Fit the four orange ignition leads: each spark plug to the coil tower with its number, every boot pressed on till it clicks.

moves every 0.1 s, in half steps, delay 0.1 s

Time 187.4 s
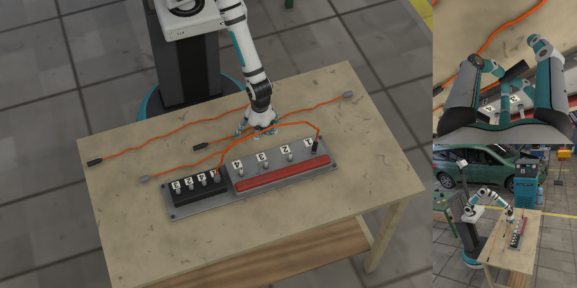C557 R507941547503600501537500407013t500486633i565479652m509514632r493511632l424475652e469810613

Ri491503501l509503502
hold
Ri496501500l497499498
Ri496501500m496493495l504501500
Ri496501500l506502501
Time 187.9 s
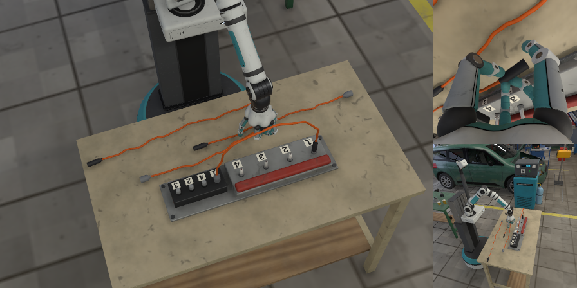C557 R507941547503600501537500407013t500486633i556482653m509514632r493512632l430477653e469810613

Ri496501499l509503501
Rl507502501
Ri497501499
Ri497501499l504501500
hold
hold
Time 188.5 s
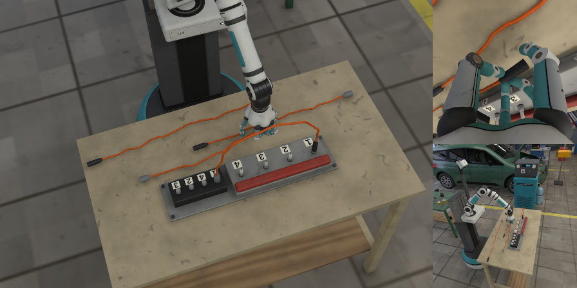C557 R507941547503600501537500407013t500486633i549484651m509514632r493512632l442481654e469810613

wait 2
R496492501494498499500
R496484501488498498500
R495476503482498497500
R493470503478496496500
R492464500473494493500
